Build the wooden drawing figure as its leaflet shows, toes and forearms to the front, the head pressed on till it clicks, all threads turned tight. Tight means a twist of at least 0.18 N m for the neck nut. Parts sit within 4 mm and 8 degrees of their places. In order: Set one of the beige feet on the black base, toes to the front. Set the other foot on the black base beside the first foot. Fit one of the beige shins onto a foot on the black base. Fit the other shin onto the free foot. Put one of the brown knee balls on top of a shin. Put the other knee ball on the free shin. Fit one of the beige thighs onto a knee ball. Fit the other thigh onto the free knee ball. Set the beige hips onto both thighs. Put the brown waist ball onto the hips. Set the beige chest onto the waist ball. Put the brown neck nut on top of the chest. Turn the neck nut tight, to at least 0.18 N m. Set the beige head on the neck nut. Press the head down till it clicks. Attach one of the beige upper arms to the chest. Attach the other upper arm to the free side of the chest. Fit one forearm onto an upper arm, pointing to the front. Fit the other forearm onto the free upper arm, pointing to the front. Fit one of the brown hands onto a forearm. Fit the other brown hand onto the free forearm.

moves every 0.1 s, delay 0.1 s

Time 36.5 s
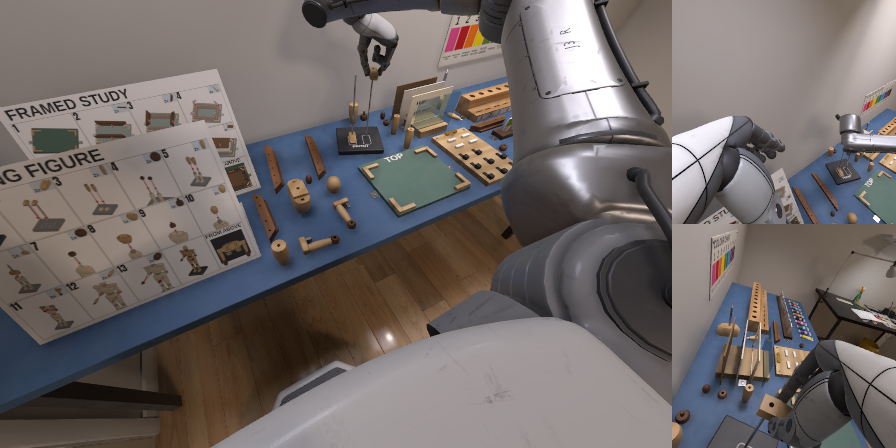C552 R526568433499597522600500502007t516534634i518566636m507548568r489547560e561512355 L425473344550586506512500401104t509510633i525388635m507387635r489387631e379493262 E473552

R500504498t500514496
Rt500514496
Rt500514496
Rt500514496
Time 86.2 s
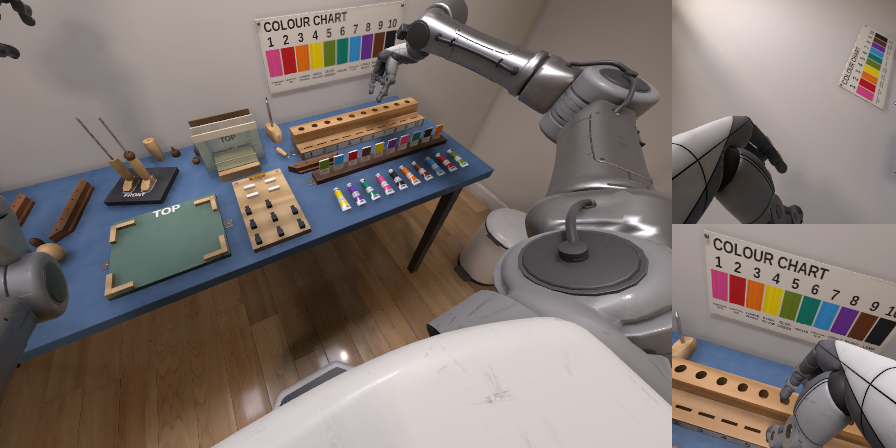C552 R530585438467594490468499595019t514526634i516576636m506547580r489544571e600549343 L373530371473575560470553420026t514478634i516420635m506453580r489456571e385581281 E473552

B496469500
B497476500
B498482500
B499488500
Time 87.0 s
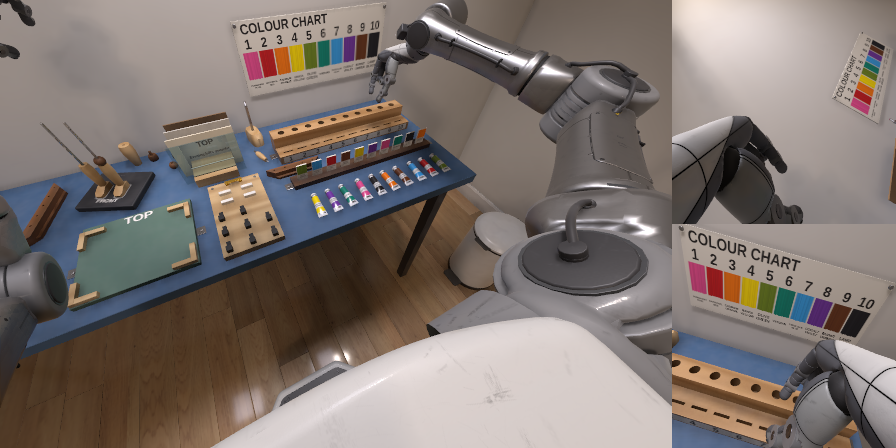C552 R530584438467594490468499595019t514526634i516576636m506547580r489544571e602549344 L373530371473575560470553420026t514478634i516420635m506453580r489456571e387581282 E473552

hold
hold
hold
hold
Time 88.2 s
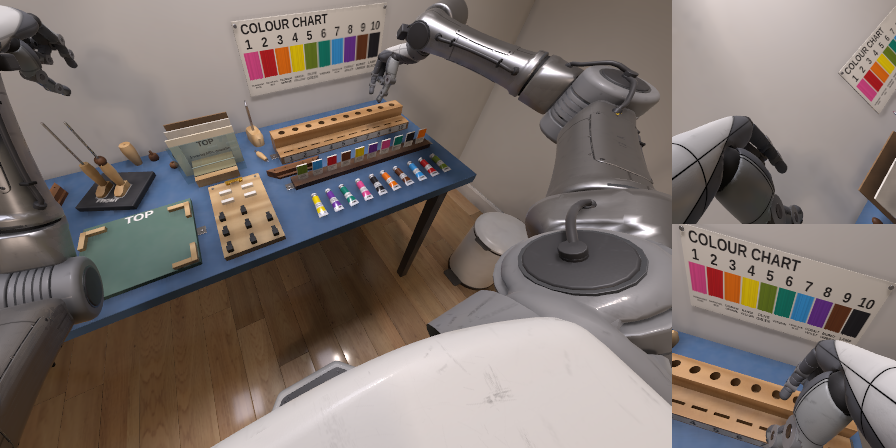C552 R530585438467594490468499595019t514526634i516576636m506547580r489544571e603549344 L372552380485588546505547412026t514478634i516420635m506453580r489456571e396588285 E473552

L496536515494488486500
L496537515494487486500e506504501
L496537515495487486500e503502501
L495537514495488486500e501501500
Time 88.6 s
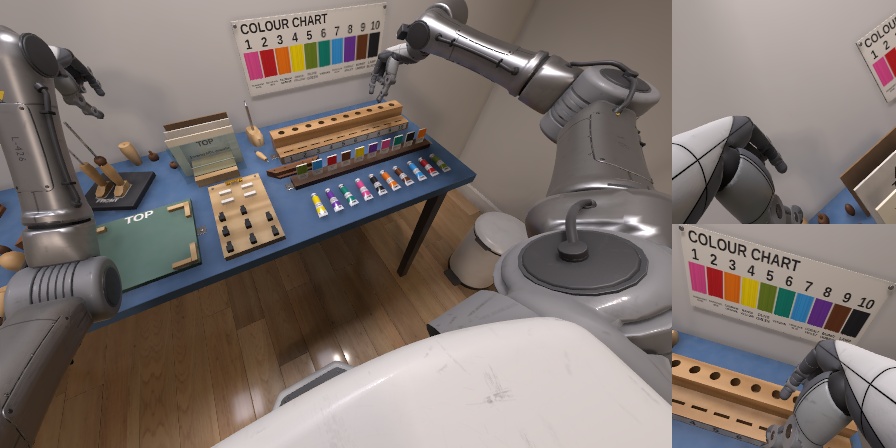C552 R530585438467594490468499595019t514526634i516576636m506547580r489544571e602549344 L371566385495593537526537411026t514478634i516420635m506453580r489456571e399589286 E473552

L496536514495488486500e501498502
L496536515495488486500e503496504
L496536515495488486500e505494506
L496537515495488486500e501492505
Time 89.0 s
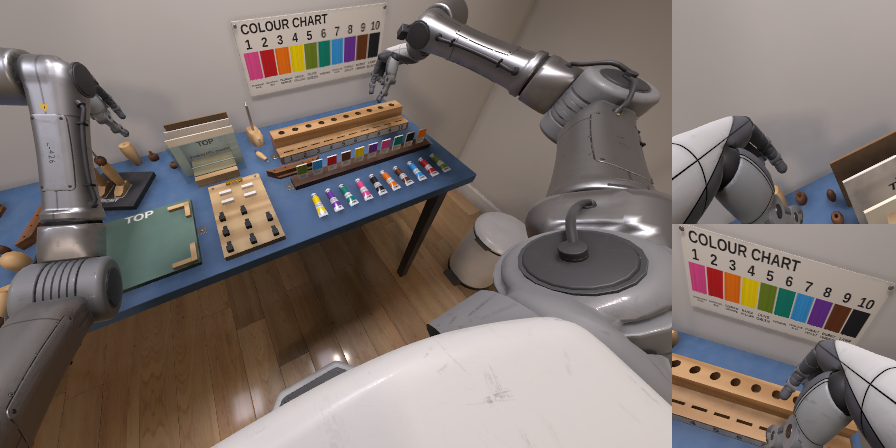C552 R530585438467594490468499595019t514526634i516576636m506547580r489544571e603549344 L370582392509595530547522415026t514478634i516420635m506453580r489456571e400589286 E473552

L496537514495488486500e502490507
L495537513495489486500
L498536512496491489500
L500536509497493493500
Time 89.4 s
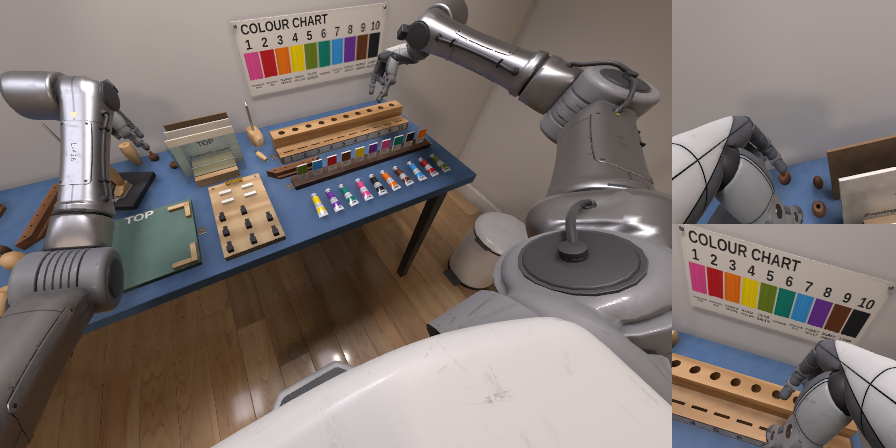C552 R530585438467594490468499595019t514526634i516576636m506547580r489544571e603549344 L369600399525594524564503423026t514478634i516420635m506453580r489456571e403585290 E473552

L503532506
L504525504500499499500
L503514501
hold
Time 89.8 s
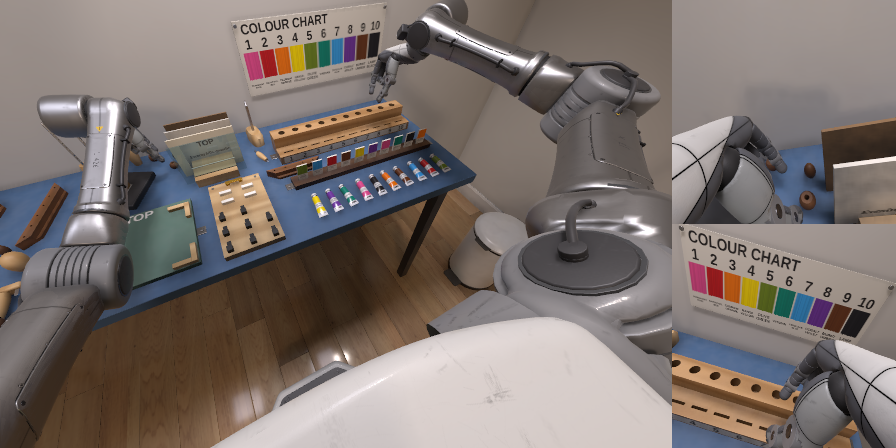C552 R530585438467594490468499595019t514526634i516576636m506547580r489544571e603549344 L371610401527593524567499426026t514478634i516420635m506453580r489456571e405586290 E473552

hold
hold
hold
L502508500t500499500i500502500
L504516502t501496500i500505500
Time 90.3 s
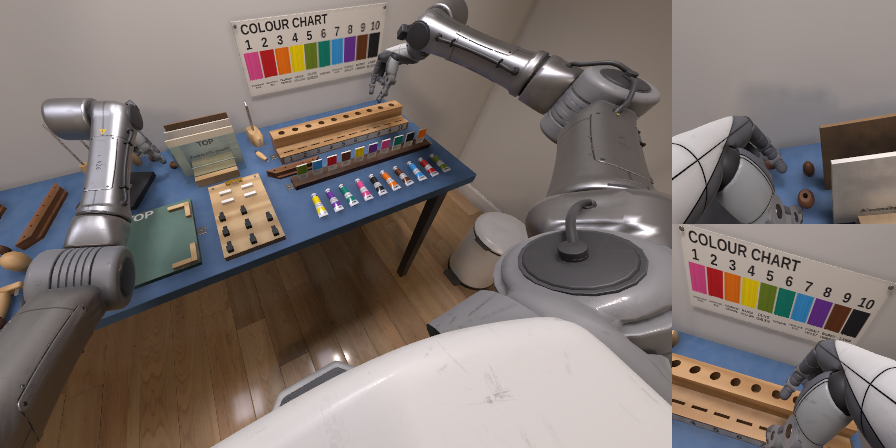C552 R530585438467594490468499595019t514526634i516576636m506547580r489544571e603549344 L371611401527593524567500426026t514478634i516420635m506453580r489456571e405587290 E473552

L505520504
L505517504t500499500i500501500
L505515503t500495499i500506499m500499499r500500499
L504513501t500501500i500501500m500499500r500500501
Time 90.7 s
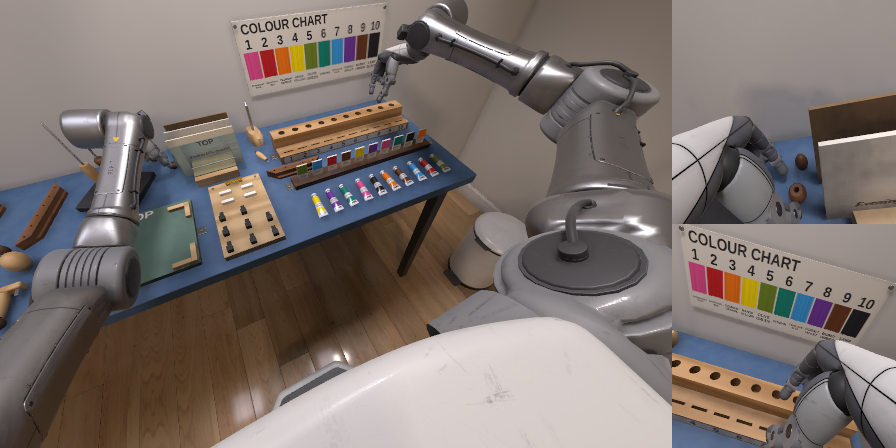C552 R530585438467594490468499595019t514526634i516576636m506547580r489544571e603549344 L373618403527593524567500425021t514475634i516423635m506454580r489456571e408588291 E473552

L503509500t500501500i500501500r500500501
L501503499t500496500i501505499m500500499r500500499
Lt500489498i501512497m500500496r500500497
Lt501487498i501513497r500500497
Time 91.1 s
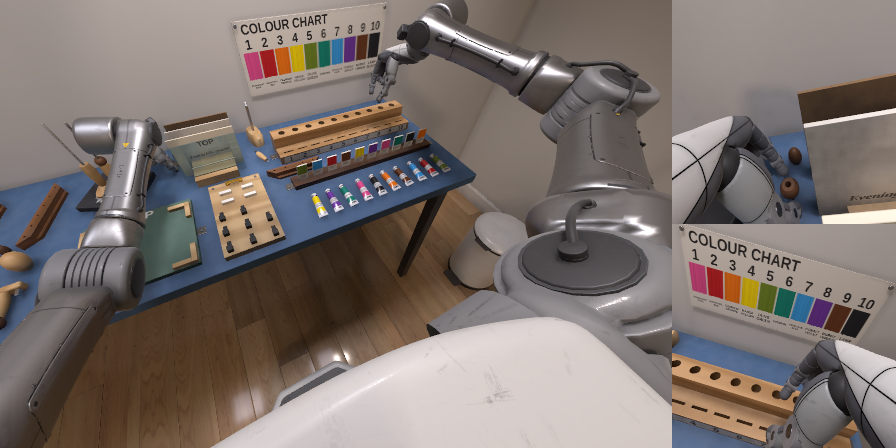C552 R530585438467594490468499595019t514526634i516576636m506547580r489544571e603549344 L374622404527593524567500425019t515474634i517426635m506453579r489456571e408588291 E473552

Lt500503501i499496501m500500503r500500501
Lt499502501i499496501m500500504
Lt499498500i500502500m500500501r500499500
Lt500492498i501510498m500500496r500500497
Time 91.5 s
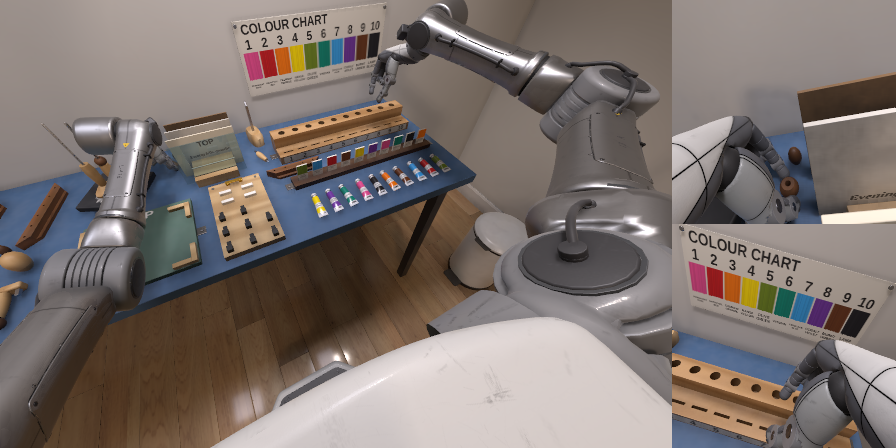C552 R530585438467594490468499595019t514526634i516576636m506547580r489544571e602549344 L374622404527593524567500425012t515469633i517429635m507453579r489456570e408588291 E473552

Lt500491498r500500497
Lt501491498i501507498m500500497r500500497
L500498499t501491498i501507498m500500497r500500497
L500487499t500491498m500500497r500500497
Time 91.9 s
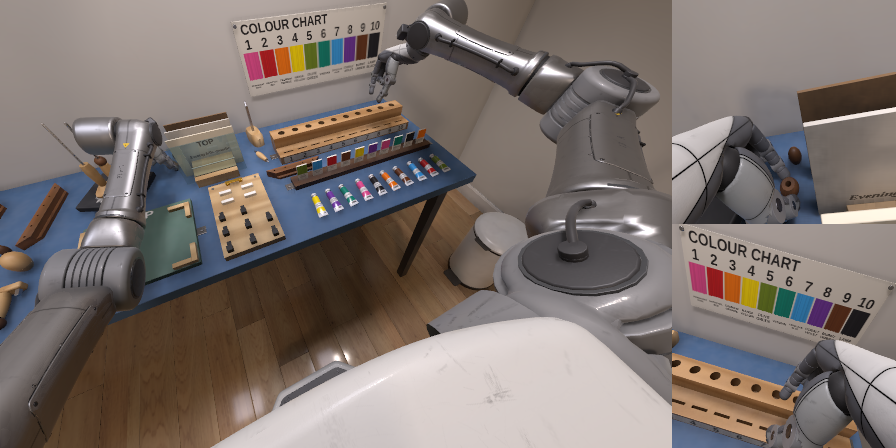C552 R530585438467594490468499595019t514526634i516576636m506547580r489544571e602549344 L374622404527593524567500426009t516468633i517433634m507453575r489456567e408588291 E473552

L500475498t501491498m500500497r500499497
L500464498t500495499i500504499m500500497r500499497
L499460497500501500500t500498500i500501500m500499497
L496453496500502500500t500498500i500502500m500499499r500499499
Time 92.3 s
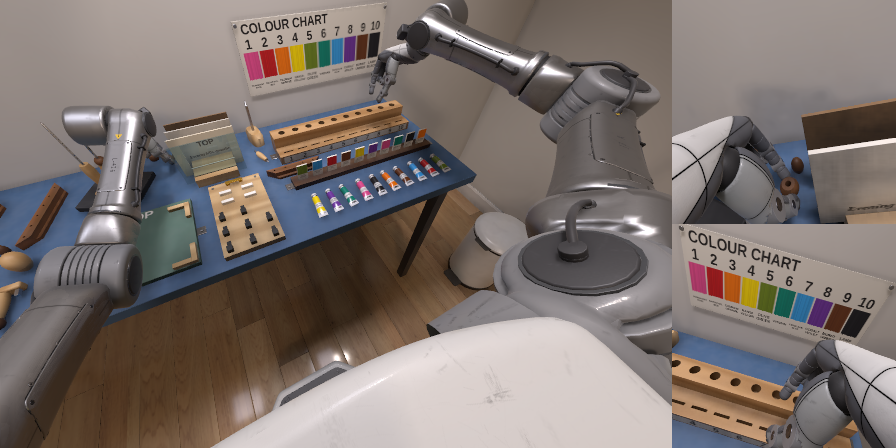C552 R530585438467594490468499595019t514526634i516576636m506547580r489544571e603549344 L374612404527593524567500426009t516467633i517432634m507453571r489455563e407585292 E473552

L492449492500503500500t500497500m500499501r500500501
L482450484500504500500t500496499i500504499m500500502
L473456475500504500500t500496499
L467459470500504499500t500496499i500505499
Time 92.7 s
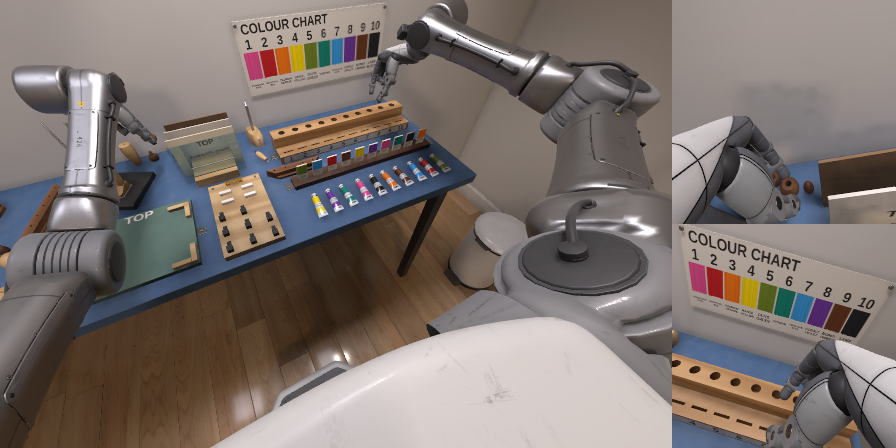C552 R530585438467594490468499595019t514526634i516576636m506547580r489544571e602549344 L370595401527593523564500423010t516467634i517432635m507452571r489455563e403579292 E473552

L466460470500504499500t500494499i501506499
L466460470500504500500t500493498i501507498m500500499r500499499
L467461470500504500500t500496499i501504499
L466461470500504500500t500497499
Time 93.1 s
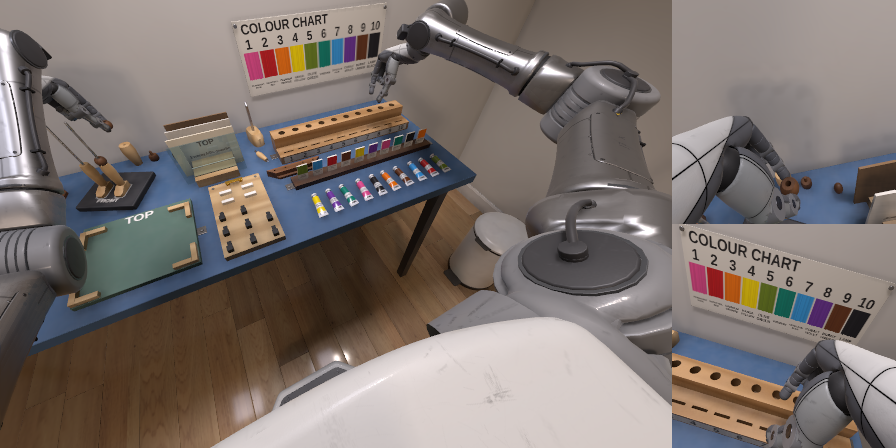C552 R530585438467594490468499595019t514526634i516576636m506547580r489544571e603549344 L355577388529593522559500420009t516467634i517432635m507452571r489454563e391572288 E473552

L467462471499504500500t500496499m500500501r500501501
L471471474499503500500t500496499
L476481478500502500500
L486500486
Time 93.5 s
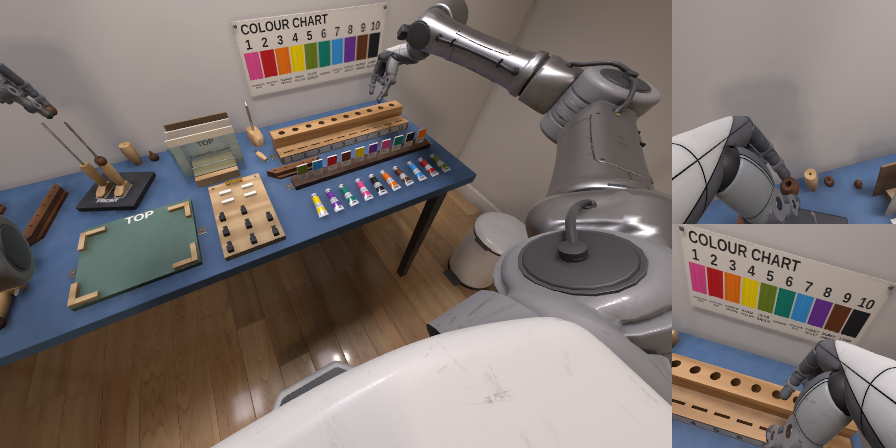C552 R530585438467594490468499595019t514526634i516576636m506547580r489544571e603549344 L344564378530593520556500417009t516468634i517432635m507453571r489455563e384564286 E473552

L494512494500501500500
L499513498t500495499i500504499
Lt500496499
Lt500496499
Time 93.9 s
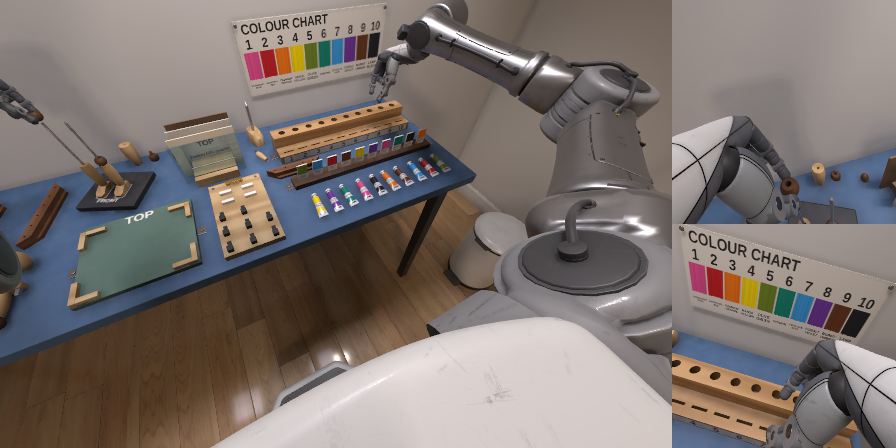C552 R530585438467594490468499595019t514526634i516576636m506547580r489544571e603549344 L340567375530593519554500416009t516467634i517432635m507453571r489455564e382565283 E473552

Lt500496499m500500501
hold
hold
L500501499501500500500
L500501499502500499500
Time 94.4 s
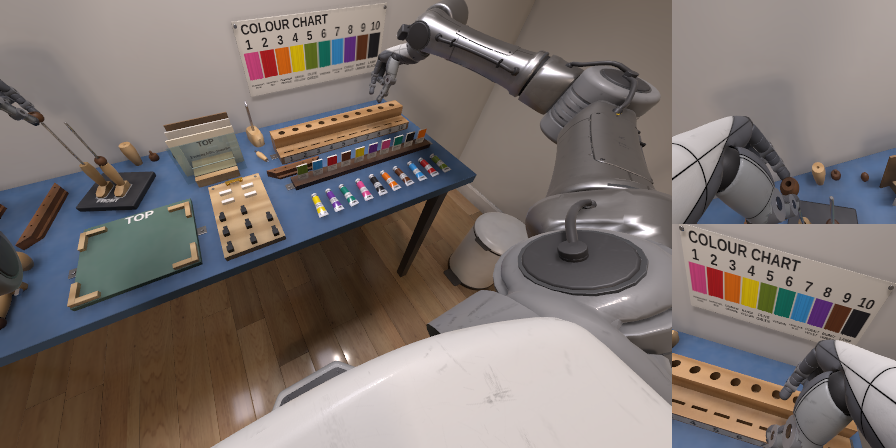C552 R530585438467594490468499595019t514526634i516576636m506547580r489544571e603549344 L340566375530593519554500416009t516467634i517432635m507453572r489455564e382566283 E473552

L500503498
L500504498
L500505498
L500504499
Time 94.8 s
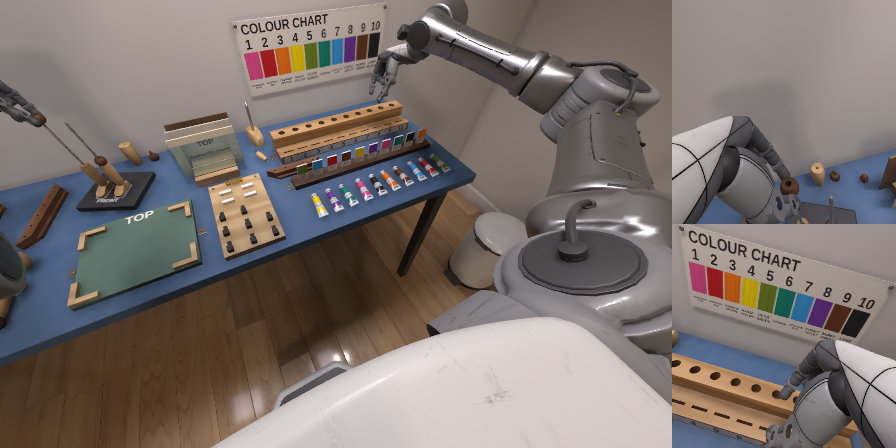C552 R530585438467594490468499595019t514526634i516576636m506547580r489544571e603549344 L340568375531593521554501416009t516467634i517432635m507453572r489455564e382567283 E473552

hold
Lt499496499
L500500498t499496499
Lt499496499
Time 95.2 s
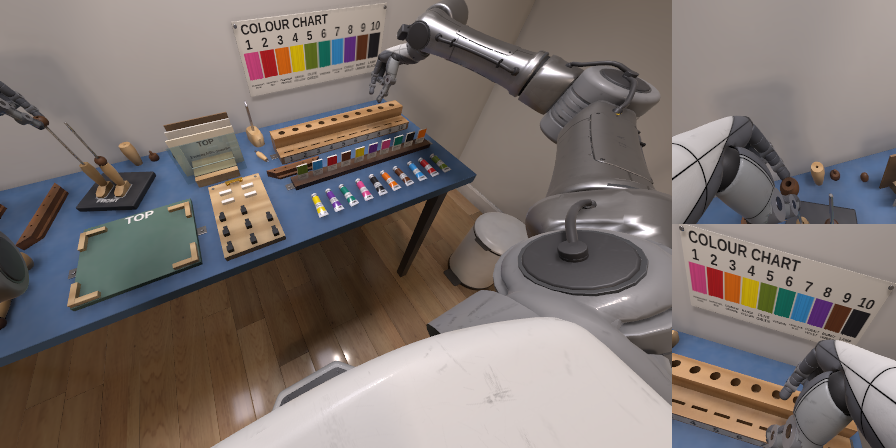C552 R530585438467594490468499595019t514526634i516576636m506547580r489544571e603549344 L340569375531593521554501416009t516468634i517432635m507453572r489455564e382568283 E473552

L500501498t499496499
L500510498t499496499
L500520498t499496499
L500528499501500500500t499496499
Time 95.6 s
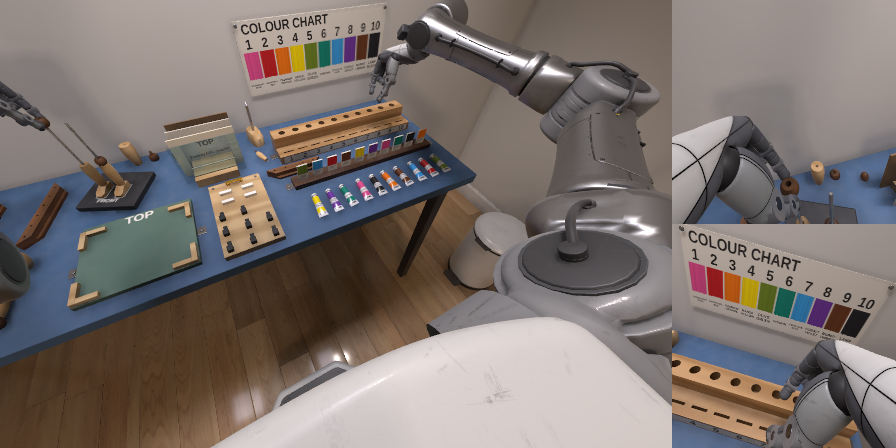C552 R530585438467594490468499595019t514526634i516576636m506547580r489544571e603549344 L340572375531593521554501416009t516468634i517432635m507453572r489455564e383571282 E473552

L500531499t499496499
L500532498501500499500t499496499
L500532498501500499500t499496499
L500530498t499496499
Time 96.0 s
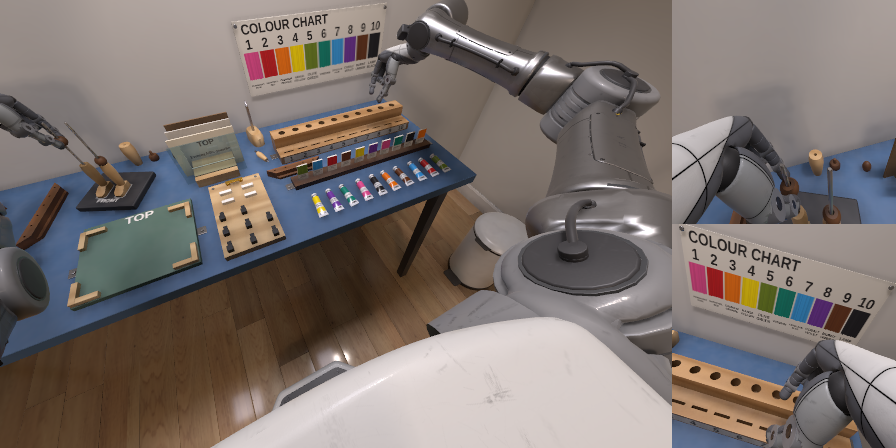C552 R530585438467594490468499595019t514526634i516576636m506547580r489544571e603549344 L340585375531592522554501416009t516468634i517432635m507453572r489455564e384580280 E473552

L500526498501500500500t499496499
L500520498t499496499
L500513498t499496499
L500506498t499496499
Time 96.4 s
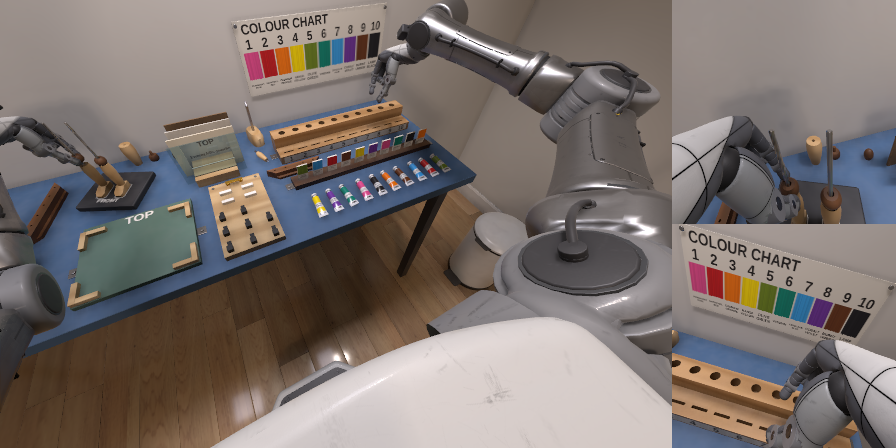C552 R530585438467594490468499595019t514526634i516576636m506547580r489544571e603549344 L341594375532592522554502416009t516468634i517432635m507453572r489455564e385585278 E473552

Lt499496499
Lt499496499
Lt499496499
Lt499497499i500503499
L499499499t500499500i500501500
L499498499t500501500i500499500
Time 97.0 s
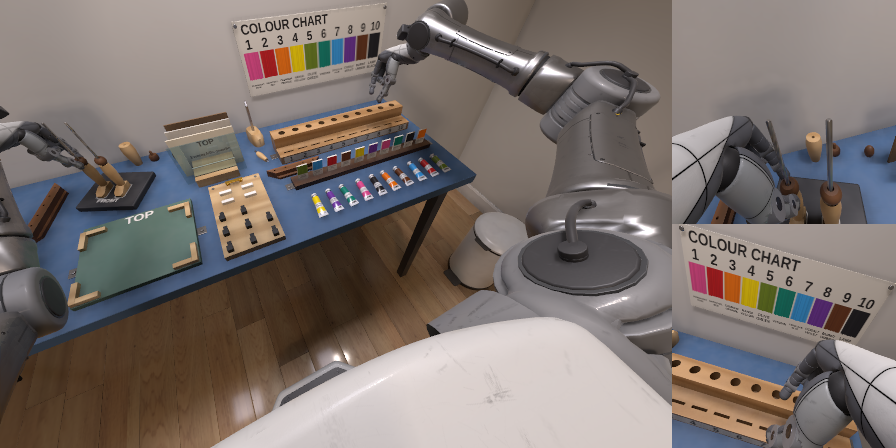C552 R530585438467594490468499595019t514526634i516576636m506547580r489544571e603549344 L340596375531592522554502416009t516468634i516432635m507453572r489455564e385585278 E473552

L499497498
L498495497t500501500i500499500
L496487495t500501500i500499500
L494480493t500503500i500497500
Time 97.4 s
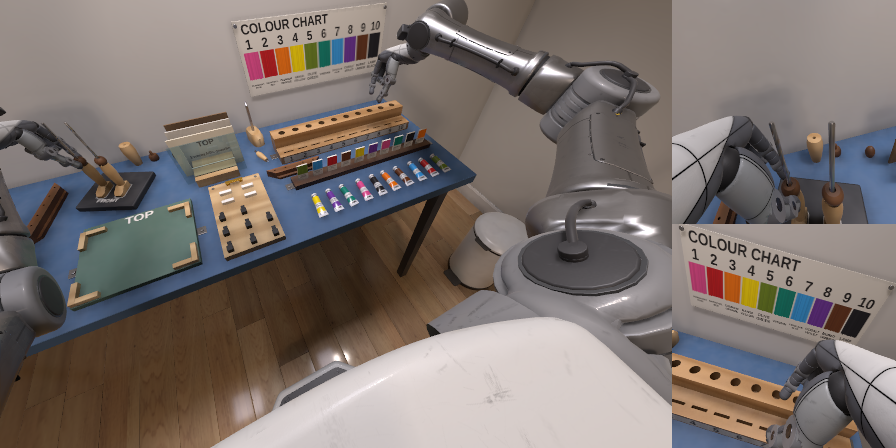C552 R530585438467594490468499595019t514526634i516576636m506547580r489544571e603549344 L340594375531592522554502416011t515469634i517430635m507453572r489455564e385585278 E473552

L491476487499500501500t499507500i500493500m500500502r500501503
L489478480497500503500t498510500i499490500m500502504r500501505
L487487468494499507500t498512500i500488500m500502504r500501506
L487497457492498511500i500491500m500500505
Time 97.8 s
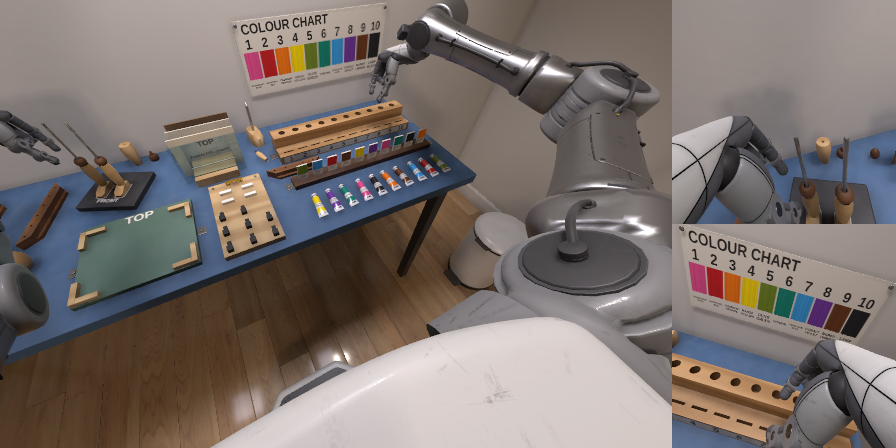C552 R530585438467594490468499595019t514526634i516576636m506547580r489544571e603549344 L335585367527594519555501416026t514479634i516420635m507454576r489456568e381582275 E473552

L487504450490498513500
L487505448490498514500m500499503r500500501
L488506448489498514500r500500501
L487506448489498514500
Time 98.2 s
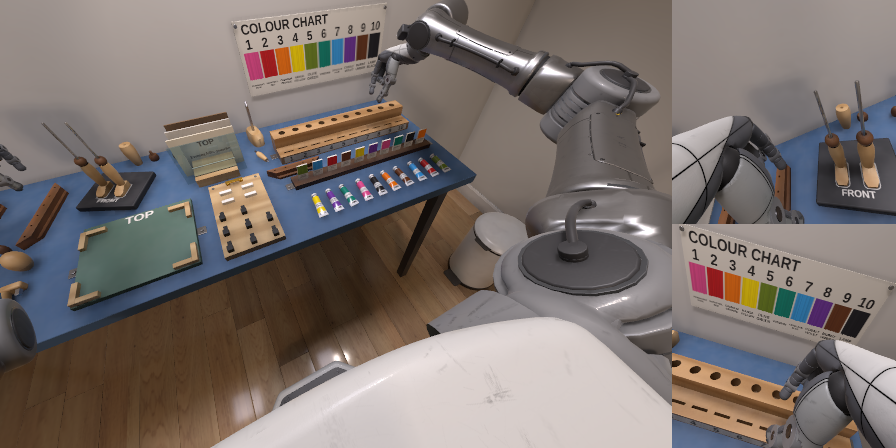C552 R530585438467594490468499595019t514526634i516576636m506547580r489544571e603549344 L329588346507600507558502418034t513484634i516415635m507453580r489457571e376592264 E473552

L487506447488498513500e486514467
L487506447488498513500
L487507448489498514500
L487507448489498514500
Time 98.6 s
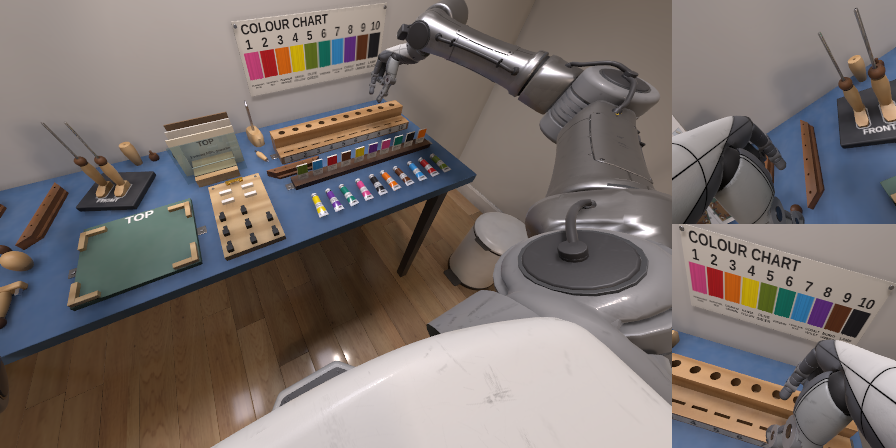C552 R530585438467594490468499595019t514526634i516576636m506547580r489544571e603549344 L324590328490599494560501420034t513484634i516415635m507453580r489457571e372596253 E473552

L487508448489498514500
L487507448489498513500
L487507448489498513500
L486507448488497514500
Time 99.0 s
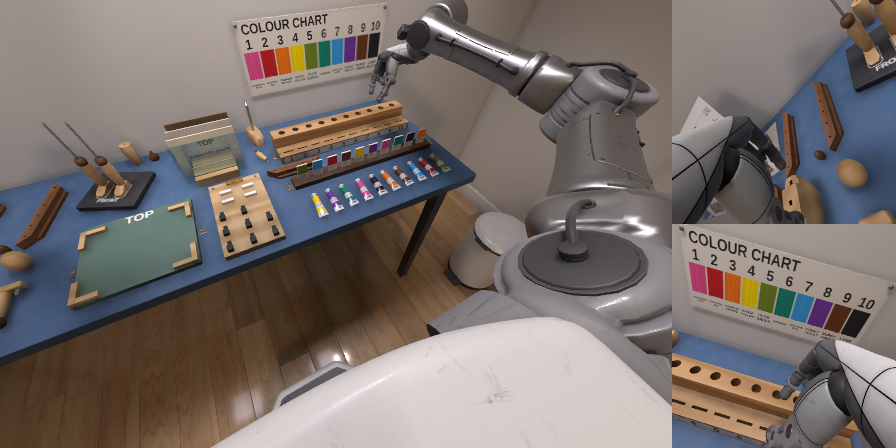C552 R530585438467594490468499595019t514526634i516576636m506547580r489544571e603549345 L318592306471593479562502421034t513484634i516415635m507453580r489457571e369602237 E473552

L486508448488497514500
L487508448489497514500
L487508448489498514500
L487508450490498513500
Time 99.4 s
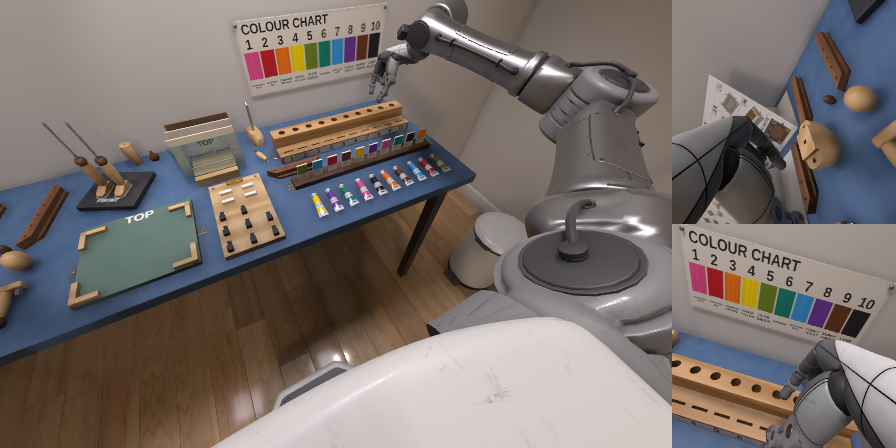C552 R530585438467594490468499595019t514526634i516576636m506547580r489544571e603549345 L311595282452580463564503423034t513484634i516415635m507453580r489457571e366606213 E473552

L487512457492498510500
L487518466494498508500
L488521477
L490521487
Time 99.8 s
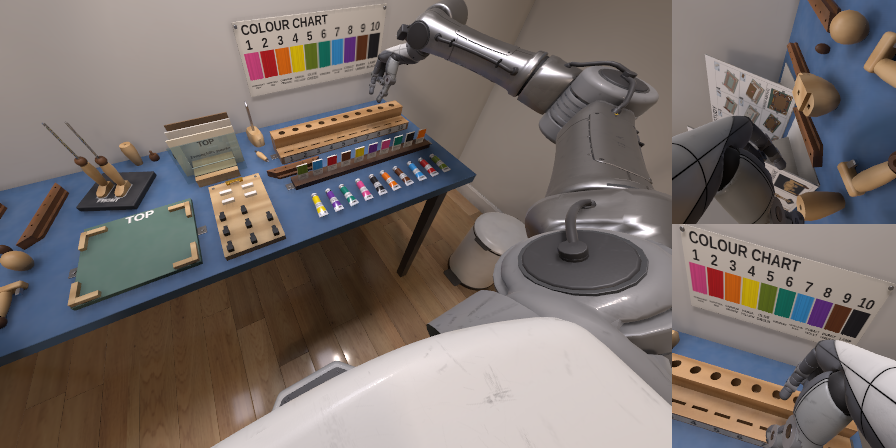C552 R530584439467594490468499595019t514526634i516576636m506547580r489544571e602549345 L305602268444570455566504425034t513484634i516415635m507453580r489457571e369608198 E473552

L494513494499500500500
hold
hold
hold
hold
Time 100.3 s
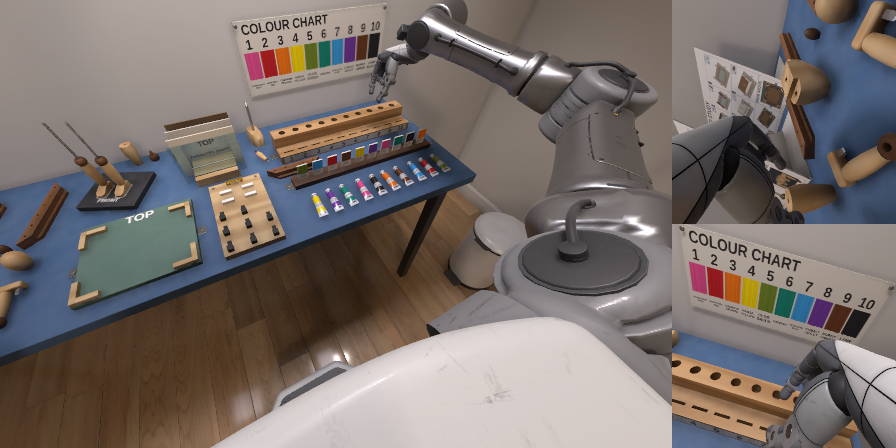C552 R530585439467594490468499595019t514526634i516576636m506547580r489544571e602549345 L304605267444570455566503425034t513484634i516415635m507453580r489457571e370608196 E473552

hold
L501499500
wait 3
L495506495t501497500i500503500
L490512491t501496500i500505500
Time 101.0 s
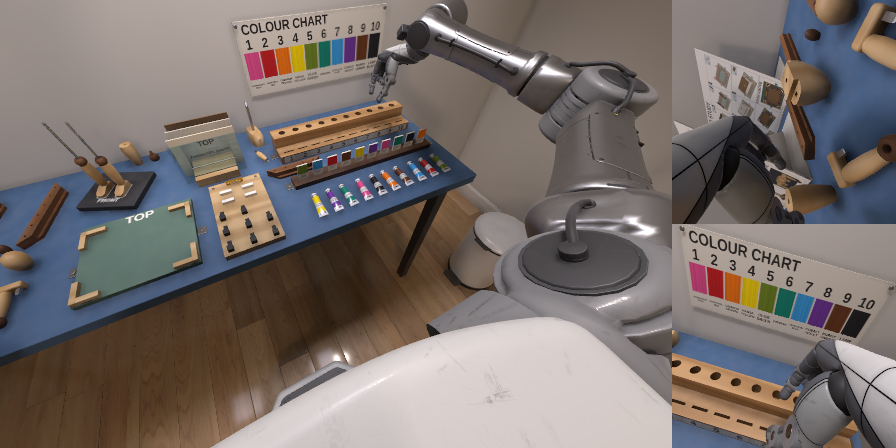C552 R530585439467594490468499595019t514526634i516576636m506547580r489544571e602549345 L304605267444570455565503424034t513484634i516415635m507453580r489457571e370609196 E473552

L488514489
L489513490t500497500i500503500
L490512491t500501500i500500501
L491510492i500500501
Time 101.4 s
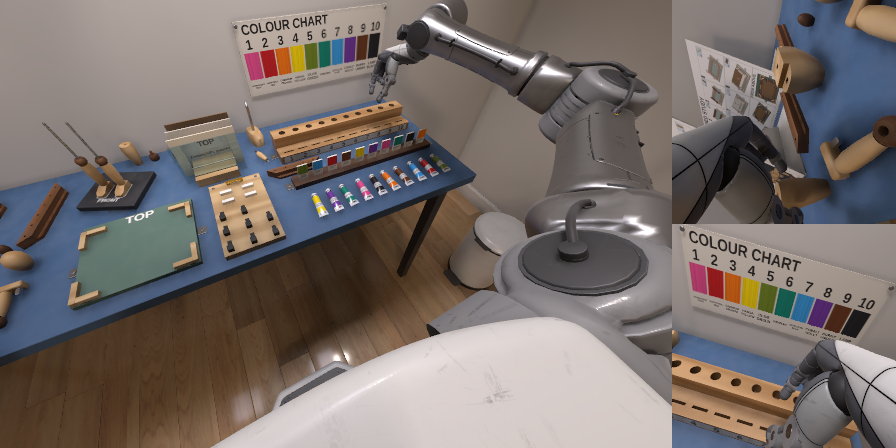C552 R530584439467594490468499595019t514526634i516576636m506547580r489544571e603549345 L300610263444570454566503425027t514480634i516420635m507453580r489457571e371609193 E473552

L494506494t500496500i500505500m500500499r500500499
L498502497t500498500i500500499m499500500r500500501
hold
Lt500501500m500500501r500500501
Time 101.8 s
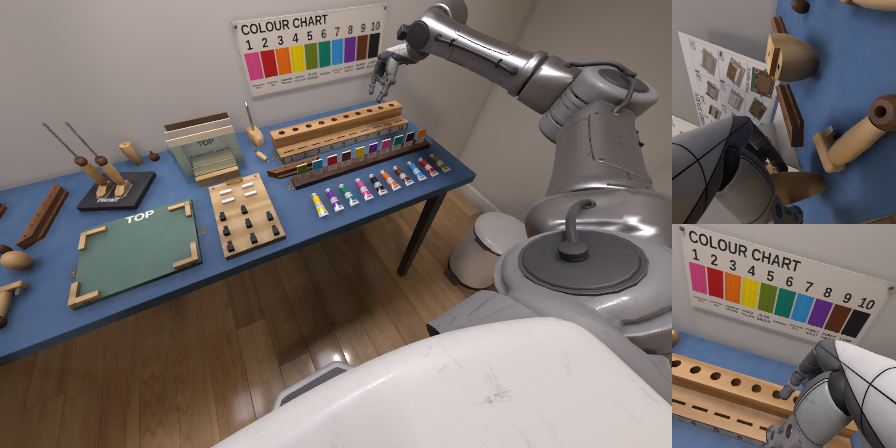C552 R530584439467594490468499595019t514526634i516576636m506547580r489544571e603549345 L297613261444570455566503425025t514478634i517421635m507453580r489457571e372610191 E473552

Lt500499500i500502500
Lt501496500i500504500
hold
Lt501496500i500504500
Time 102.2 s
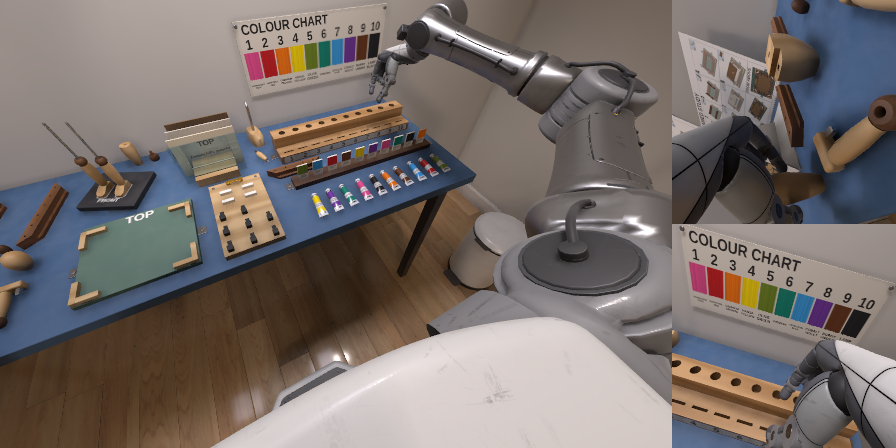C552 R530585439467594490468499595019t514526634i516576636m506547580r489544571e602549345 L297613261444570455566503425024t514477634i517421635m507453580r489457572e372610191 E473552

Lt501497500
Lt501497500i500503500
Lt500500501i500504500
Lt500497499m500500499r500500499
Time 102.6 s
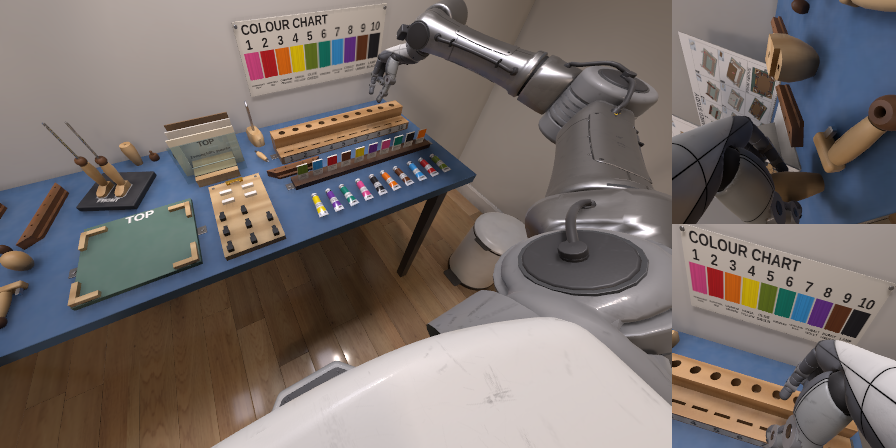C552 R530585439467594490468499595019t514526634i516576636m506547580r489544571e602549345 L297613261444570455566503425019t515474634i517424635m507453580r489457572e372610191 E473552

Lt501491498i501508498m500500497r500500497
Lt501485496i501512497m500500496
L500497499t501487497r500500497
L500487499t501487497i502513497m500500497r500500497e494493501
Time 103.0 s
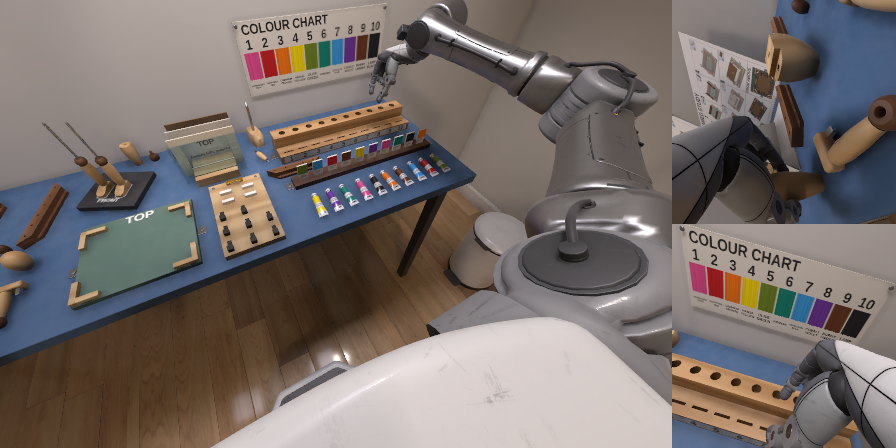C552 R530585439467594490468499595019t514526634i516576636m506547580r489544571e603549345 L297613261444570455566503425016t515472634i517426635m507453577r489457569e372610191 E473552

L501476500t501487497i502513497m500500497r500500497
L504469506500502500500t501487497m500500497r500500497
L508469513500504500500t501487497m500500497r500500497
L515471526500508500500t500487497m500500497r500499497
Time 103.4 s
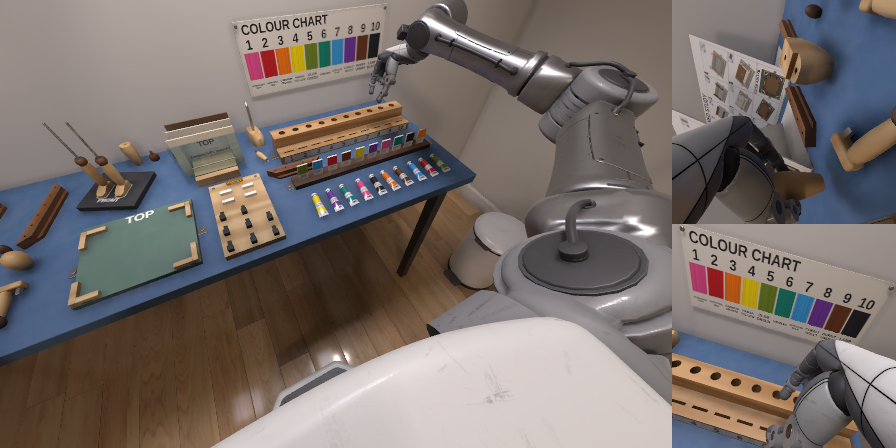C552 R530584439467594490468499595019t514526634i516576636m506547580r489544571e603549345 L297606262444570455565503424016t515472634i517426635m507453574r489456566e369606192 E473552

L521476537500511500500t500487497m500500497r500499497
L524478544500513500500t500487497m500500497
L524478545501514500500t500487497m500499498r500499498
L524478545501514499500t500487497m500499498
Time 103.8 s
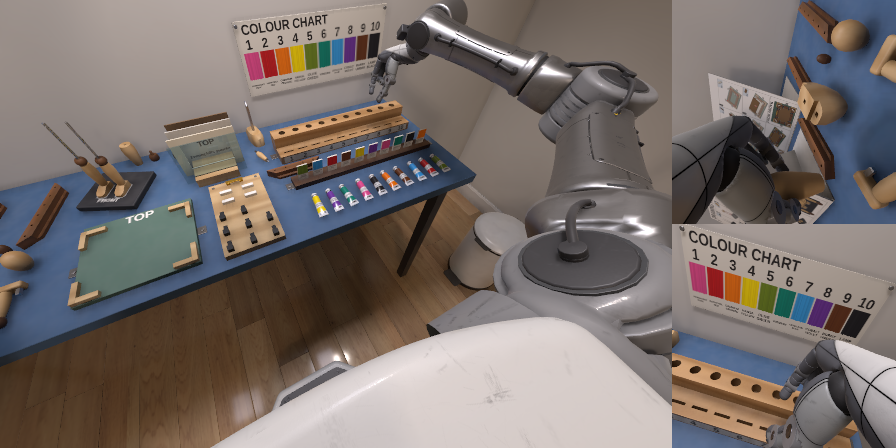C552 R530585439467594490468499595019t514526634i516576636m506547580r489544571e602549345 L306594279437569465551503414016t515472634i517426635m507453569r489455562e364602203 E473552

L524478544500514499500t500487497m500499499r500499499
L524478545500514500500t500487497m500499499r500498499
L524478545501514500500t500487497
L524478545501514500500t500487497
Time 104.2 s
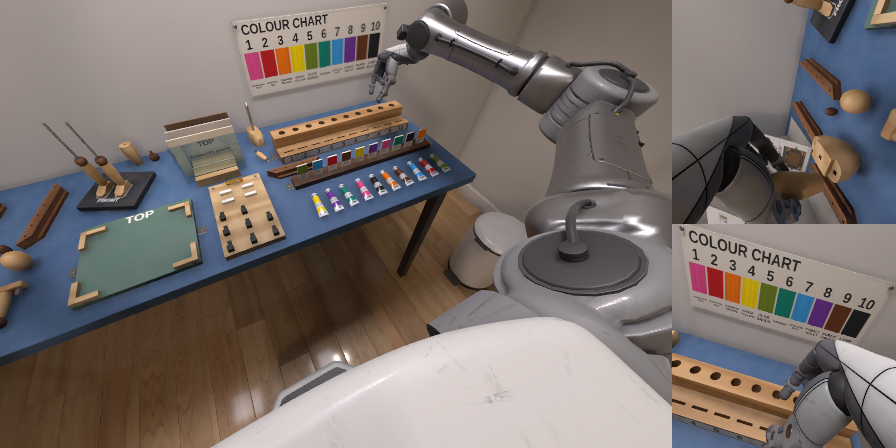C552 R530585439467594490468499595019t514526634i516576636m506547580r489544571e603549345 L315586298431569477534503406017t515472634i517426635m507452568r489453560e362598217 E473552

L524478544501514499500t500487497
L524479544500514499500t500487497
L523479544501514500500t500487497
L523478545501514500500t500487497
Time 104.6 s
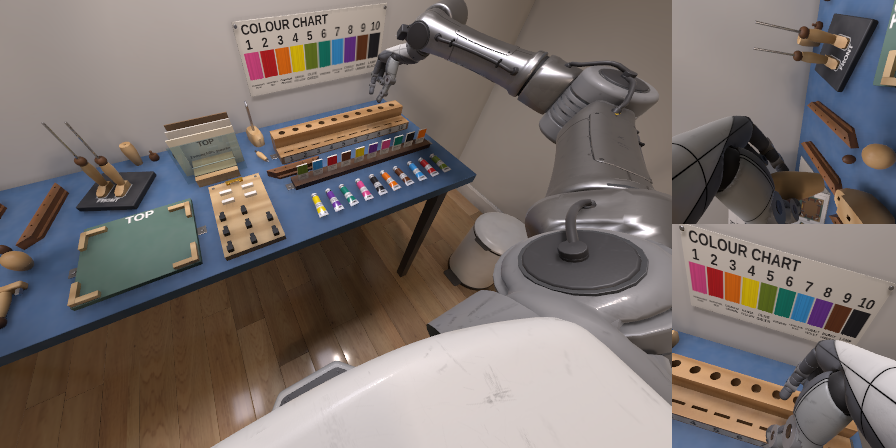C552 R530585438467594490468499595019t514526634i516576636m506547580r489544571e603549345 L324578315429570489518502402017t515472634i517426635m507451568r489453560e361594227 E473552

L524478544501514500500t500487497
L523478544501514500500t500487497
L523478544501514500500t500487497
L523479544500514499500t500487497
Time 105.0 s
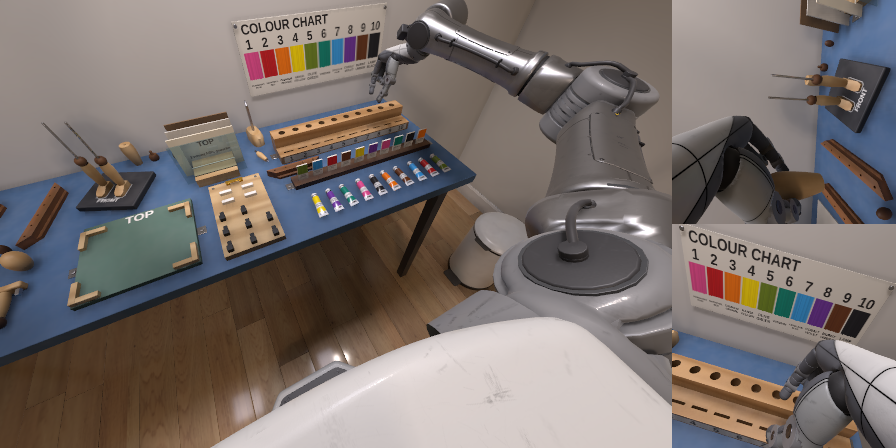C552 R530585438467594490468499595019t514526634i516576636m506547580r489544571e603549344 L333569334428569503498503400017t515472634i517426635m507451568r489453560e362588241 E473552

L523478544501514499500t500487497
L523478544501514500500t500487497
L522478544501514500500t500488497
L522479544501514500500t500488497
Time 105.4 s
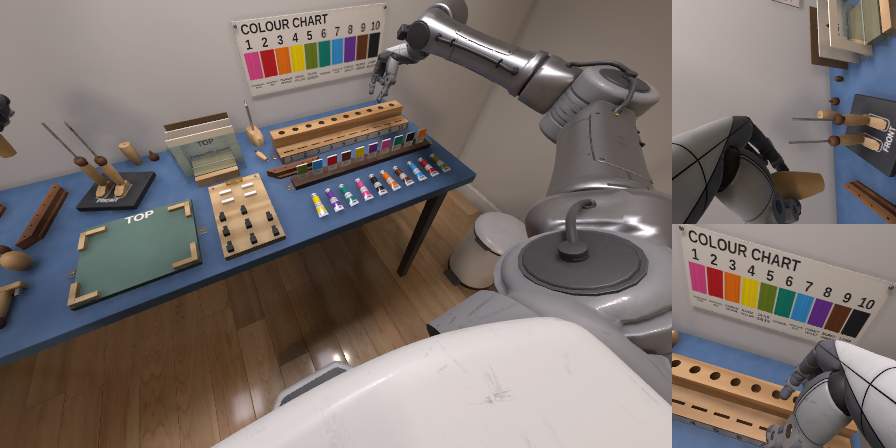C552 R530585438467594490468499595019t514526634i516576636m506547580r489544571e603549344 L344560356431570518477502403017t515472634i517426635m507451568r489453560e365578259 E473552

L521480542501514500500t500488497
L518487536501512500500t500487497
L514495527501509499500t500487497
L507508515501505499500t500488497
